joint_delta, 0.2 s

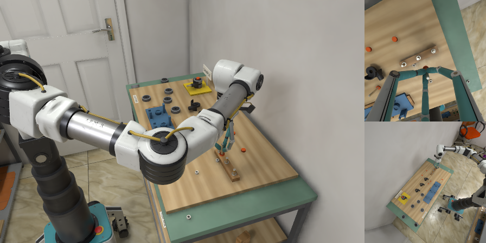R joints 75 51 -66 82 -103 97 1, 594 -294 138, 1 0 -100, -90 -44 -1, 3, tips 0 -4 199, 8 5 200, -8 5 200. Torso joints 335. Base. Camera 154 -885 782, 35 73 -59, 89 -45 -3

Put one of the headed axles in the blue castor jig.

R502473499568509522568497t500505498i491497497m509498497 B500500500
